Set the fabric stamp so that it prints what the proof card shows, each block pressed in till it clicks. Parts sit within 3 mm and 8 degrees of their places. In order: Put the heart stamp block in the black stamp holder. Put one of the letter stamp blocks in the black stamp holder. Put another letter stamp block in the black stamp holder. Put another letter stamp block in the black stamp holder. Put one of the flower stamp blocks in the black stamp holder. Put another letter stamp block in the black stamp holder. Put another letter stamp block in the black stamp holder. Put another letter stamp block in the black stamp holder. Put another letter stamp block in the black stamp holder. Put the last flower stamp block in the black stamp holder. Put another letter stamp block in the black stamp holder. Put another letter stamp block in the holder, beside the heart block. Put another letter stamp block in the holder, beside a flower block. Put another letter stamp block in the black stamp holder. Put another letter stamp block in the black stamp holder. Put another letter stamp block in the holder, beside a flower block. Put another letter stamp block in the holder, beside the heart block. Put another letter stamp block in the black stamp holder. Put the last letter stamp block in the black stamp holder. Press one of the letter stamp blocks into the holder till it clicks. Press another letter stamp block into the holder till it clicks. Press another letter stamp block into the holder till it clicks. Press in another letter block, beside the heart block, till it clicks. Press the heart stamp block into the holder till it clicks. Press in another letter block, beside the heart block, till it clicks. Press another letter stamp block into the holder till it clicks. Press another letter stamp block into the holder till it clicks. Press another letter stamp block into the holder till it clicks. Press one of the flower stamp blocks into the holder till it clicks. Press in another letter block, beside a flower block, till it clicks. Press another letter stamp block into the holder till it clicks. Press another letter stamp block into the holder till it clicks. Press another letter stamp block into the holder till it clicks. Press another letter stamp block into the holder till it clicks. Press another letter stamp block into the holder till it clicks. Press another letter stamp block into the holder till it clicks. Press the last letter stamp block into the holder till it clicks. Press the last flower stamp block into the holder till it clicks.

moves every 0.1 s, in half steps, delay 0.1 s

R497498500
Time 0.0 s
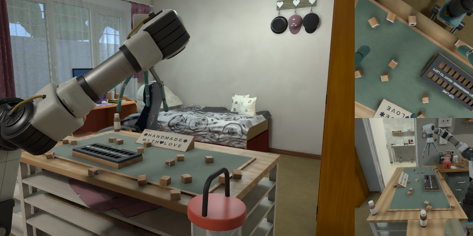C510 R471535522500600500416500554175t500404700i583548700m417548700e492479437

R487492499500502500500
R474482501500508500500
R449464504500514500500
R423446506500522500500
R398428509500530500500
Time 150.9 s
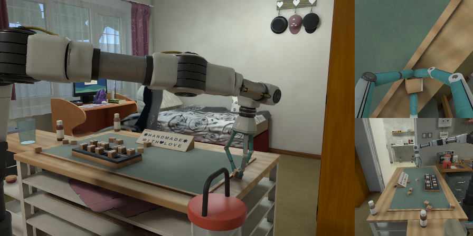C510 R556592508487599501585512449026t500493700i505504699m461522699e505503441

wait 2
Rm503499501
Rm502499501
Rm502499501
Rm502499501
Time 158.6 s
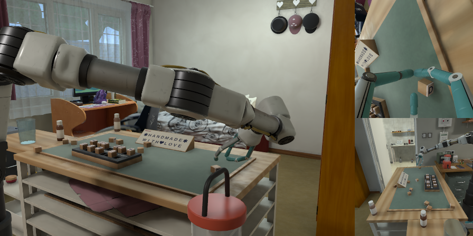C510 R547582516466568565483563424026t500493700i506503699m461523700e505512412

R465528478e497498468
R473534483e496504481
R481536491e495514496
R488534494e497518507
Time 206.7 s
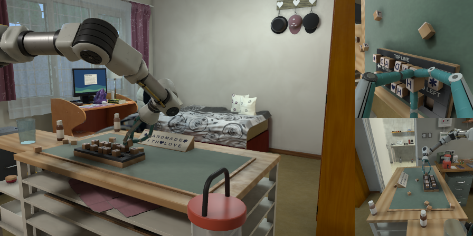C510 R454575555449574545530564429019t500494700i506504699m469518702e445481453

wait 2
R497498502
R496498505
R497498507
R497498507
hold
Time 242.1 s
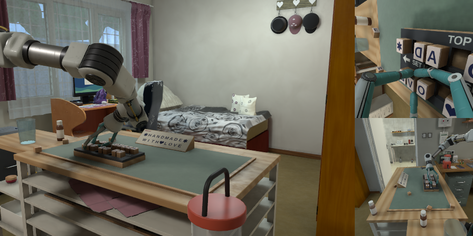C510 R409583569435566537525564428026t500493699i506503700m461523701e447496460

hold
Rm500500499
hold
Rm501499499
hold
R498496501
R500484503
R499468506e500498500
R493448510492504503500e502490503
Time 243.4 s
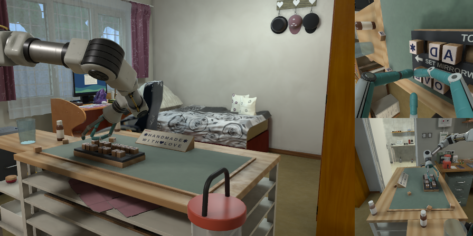C510 R407574572435568534517556419026t500493699i506503700m461522700e448493462

R415490591393566530500
R415496591383576529500
R417500587379578523500
R422504583377582517500
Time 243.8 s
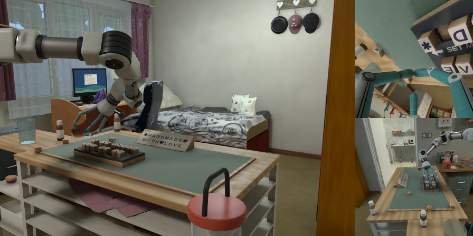C510 R395572584433572517480504402026t500493699i506503700m461522700e452485486

R422506580375582511500
R422508580376582505500
R422512580376582498500e448524668
R421516581379578493500e433520668
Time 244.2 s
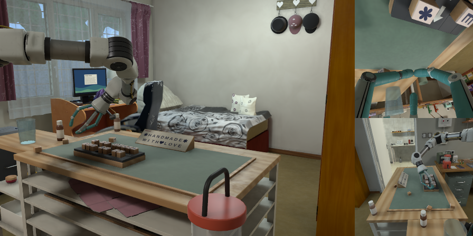C510 R383574596431573497445445437026t500493699i506503700m461522700e448486513

R422520580386572488500e421520665
R428524574402562487500e417520648
R435526564421550485500
R449526549445536488500
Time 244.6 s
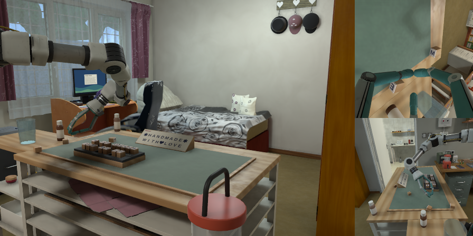C510 R371577608431570479429430501026t500493699i506503700m461522700e437490538

R462524532463524490500
R478516518479514495500
R489508505
hold
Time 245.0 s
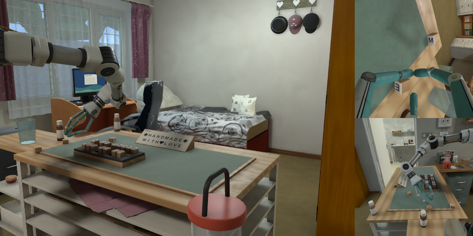C510 R365581613432568474427436524026t500493699i506503700m461522700e428492550

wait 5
R499496496
hold
R499496496
hold
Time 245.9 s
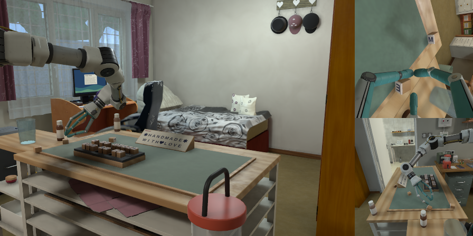C510 R365581613431568474427436525026t500493699i506503700m461522700e428493550

hold
R495504506
R489512515
R485524523500502497500
R485530523
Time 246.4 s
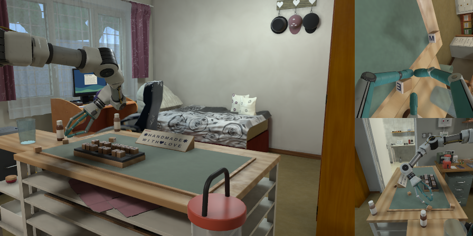C510 R365583614431568474427436525026t500493699i506503700m461522700e427493551

R487534517
R491534509
R495530503
R496526501
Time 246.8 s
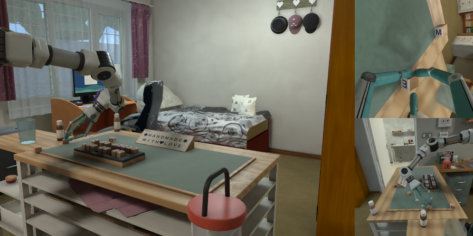C510 R363588617432568474427437526026t500493699i506503700m461522700e423497555

R497516500
hold
hold
hold
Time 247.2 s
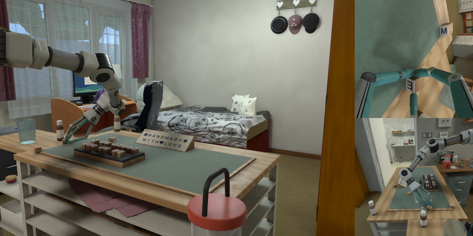C510 R363591618432569475427437526026t500493699i506503700m461522700e421499556

hold
Rm504498500
Rm502499501
Rm502499501
Rm502499501
Rm502499501
Rm502499501
Rm502499501
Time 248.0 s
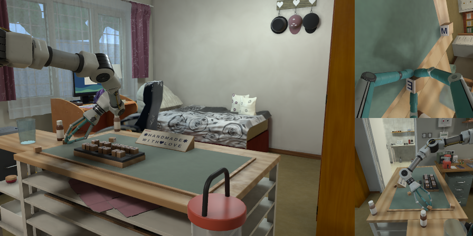C510 R363591618432569475427437526023t500493699i506503700m465520701e421499556

Rm503499500
Rm504498500
hold
Rm503498500
Rm503498500
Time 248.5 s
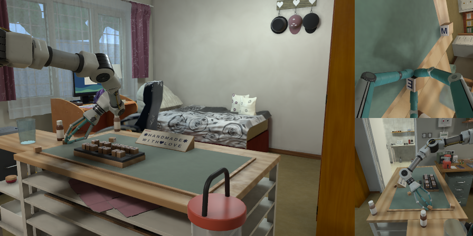C510 R363591618432569475427437526020t500493699i506503700m468518701e421499556

Rm503498501
Rt500501500
R498494497t500502500i499500499
R498480497i500501499
R501462494506496501500
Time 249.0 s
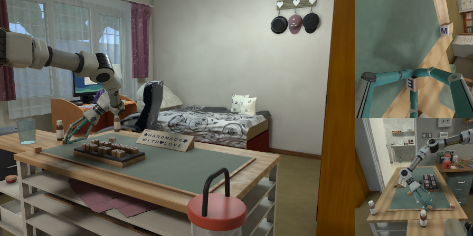C510 R363591618432569475427437526020t500493700i506503700m469518703e421499556

R512442486521486502500
R529428472543474501500
R552424453570454502500
R572426439592438501500
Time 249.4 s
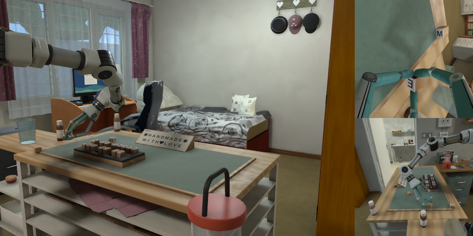C510 R365585617433570477426435517020t500494700i506504699m469518703e426495552

R585438427608420496500
R592450422618410489500
R591460420622402481500
R591468420622398474500
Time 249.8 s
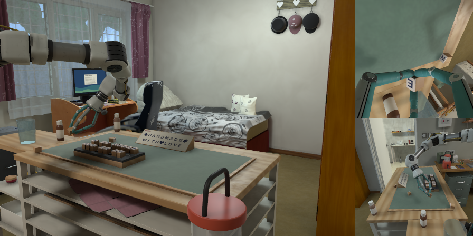C510 R378576608439579493431443455020t500494700i506504699m469518703e441488531

R589476422619394467500
R591482420614392460500
R594488418607394453500
R595490417599400449500
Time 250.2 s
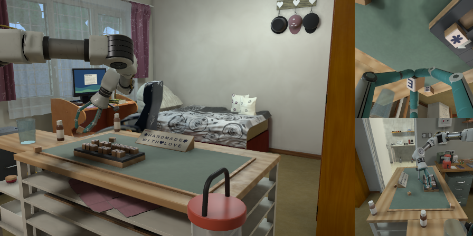C510 R393572598449584516468498405020t500494700i506504699m469518703e450485503

R592496419583414451500
R584502428567430457500
R564512445546452467500e484546391
R545518463529470479500
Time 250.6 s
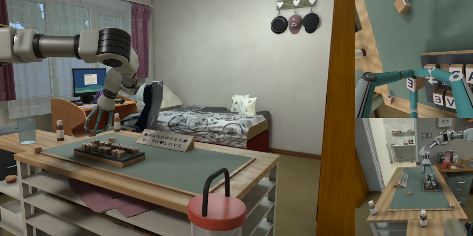C510 R409572587458584535520546413020t500494700i506504699m469518703e451483478

R522516479515484490500
hold
hold
R499500498
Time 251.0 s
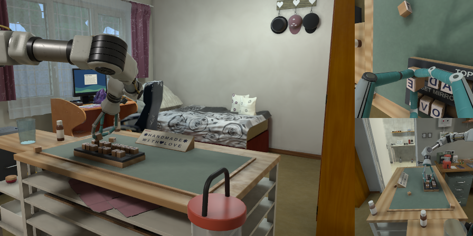C510 R415574583460583540535554424020t500494700i506504699m469518703e450489468

hold
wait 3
R496498501
R495498503
hold
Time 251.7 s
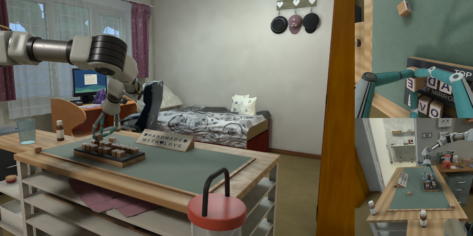C510 R415574583460583540536554424020t500494700i506504699m469518703e450489468

hold
R497496500
R497496500502500499500
hold
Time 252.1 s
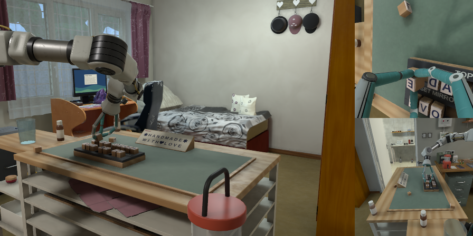C510 R415574584460583540536554424020t500494700i506504699m469518703e450489469

hold
R499508498500494503500
R502518499500490507500
R503524500500490507500
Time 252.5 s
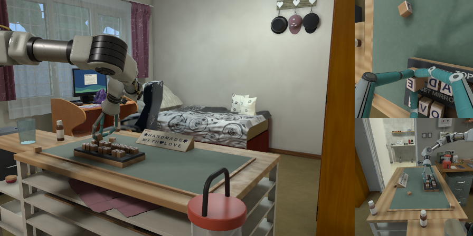C510 R415575583460582540536554424020t500494700i506504699m469518703e450489468

R503526500
R500522500
R497514500
R494510502
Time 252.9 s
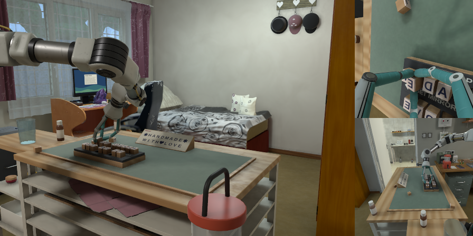C510 R415579584456581539538556426020t500494700i506504699m469518703e450491470

R493506500
R492502499
R492500496500500503500
R497504495499500513500
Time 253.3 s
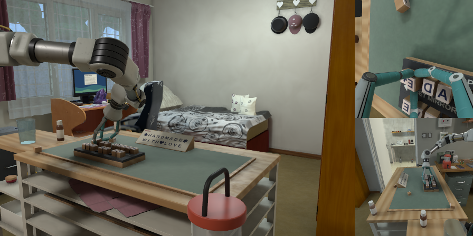C510 R414580584456581539538556426020t500494700i506504699m469518703e450491471

R505510497499500526500
R513518498500500537500
R516520498500500542500e497548520
R512516499502500533500e496542515
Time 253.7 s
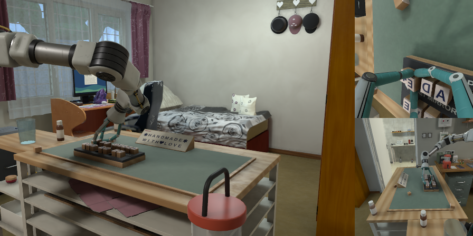C510 R415582583446575538530559425020t500494700i506504699m469518703e450494472

Re498528514
hold
hold
hold
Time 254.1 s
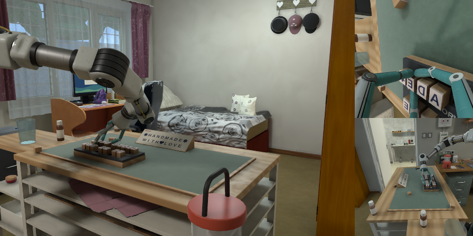C510 R416583584437568538523563426020t500494700i506504699m469518703e449498473

hold
hold
hold
R498496497
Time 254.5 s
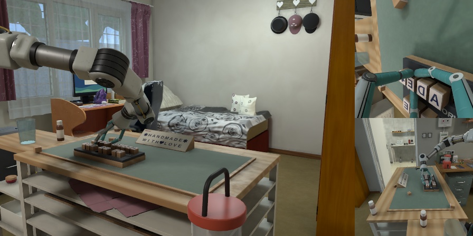C510 R416583584437568538523563426020t500494700i506504699m469518703e449499473

hold
hold
hold
Rt500500499i499499501m495503501
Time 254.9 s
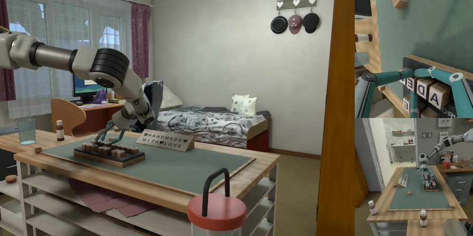C510 R416583583437568538523563426020t500494700i506504699m469518703e449498473

Ri498498500
Ri498498500m495503500
Ri499499500m498501499
Rt500500501m498501499
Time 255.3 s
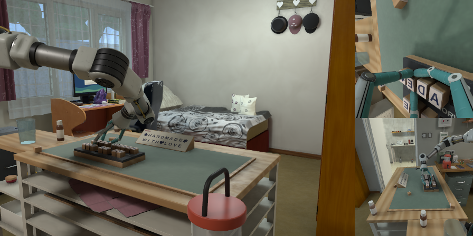C510 R416583583437568538523563426023t500493699i506503700m464521703e449498473

Rm498501499
Rt500501500i500500499m498501499
Rm498501499
Rm498501499
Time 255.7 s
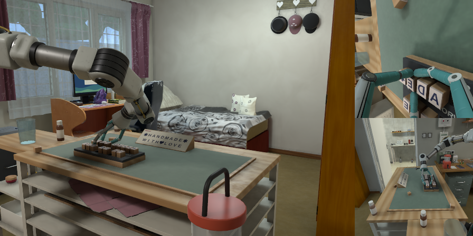C510 R416583583437568538523563426025t500493700i506503700m462522702e449498473

Rm498501499
Ri499500500m498501499
hold
Rm500500499
hold
R497494500m501499499
R498482501m501499499
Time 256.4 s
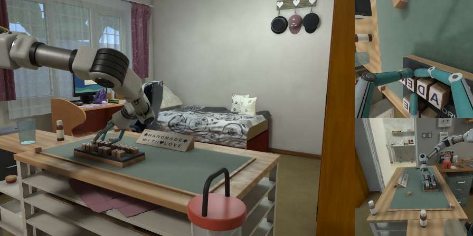C510 R416583583437568538523563426027t500494699i506504699m460523700e449498473

R501464504498502501500
R501446512487510507500
R500436520472524515500
R500448537448546530500e512466555
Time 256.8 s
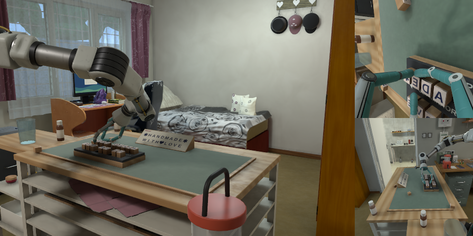C510 R416579584437568538521562425026t500494699i506504699m461522699e449497473

R500466554426566541500e513466579
R501484563412580548500
R501492566403586550500
R501498560400590549500
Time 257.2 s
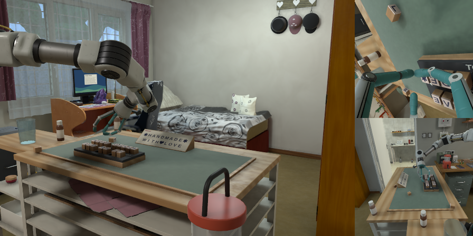C510 R416573591435568534487535407026t500494699i506504699m461522699e451492482

R499500557398590546500
R500502554397592545500
R498504553395592543500
R500506552394592541500
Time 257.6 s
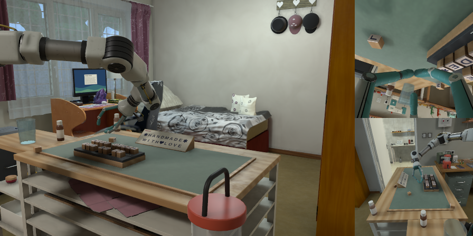C510 R417573600433569528443476421026t500494699i506504699m461522699e451488497

R500508552393592540500
R500512554394592537500
R500516554394590534500
R500522554399584531500
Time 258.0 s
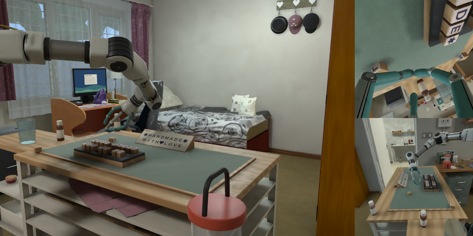C510 R417575608430568522428433482026t500494699i506504699m461522699e449487511

R500528552407576525500
R500528542427560518500
R498524528448544513500e472534564
R498514514470526507500
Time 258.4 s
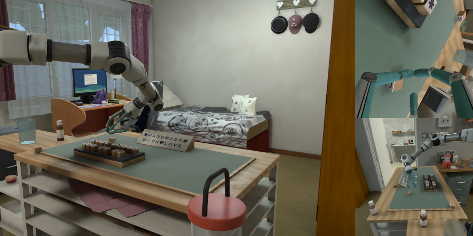C510 R417579616429568516444431546026t500494699i506504699m461522699e444490525

R498506504
hold
R498498497
hold
